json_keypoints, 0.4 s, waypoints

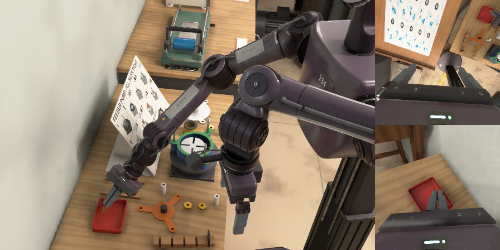R 701 -107 80, 62 30 -73, 68 -66 31, 4. L 416 299 541, 0 0 -100, 0 -100 0, 110. Base. Camera 611 836 1245, -13 -74 -66, -99 14 4
{"right": {"points": [626.4, -142.3, 167.3, 692.5, -98.8, 76.3, 708.6, -114.5, 83.6]}, "left": {"points": [415.9, 299.4, 660.6, 415.6, 234.4, 540.6, 415.7, 364.4, 540.7]}, "base": [0.0, 0.0, 0.000]}

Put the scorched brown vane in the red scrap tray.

{"right": {"points": [626.1, -144.1, 143.3, 693.5, -102.0, 52.8, 707.1, -115.3, 59.0]}, "left": {"points": [415.4, 298.2, 660.8, 415.2, 233.3, 540.7, 415.3, 363.3, 540.8]}, "base": [0.1, 0.3, 0.000]}
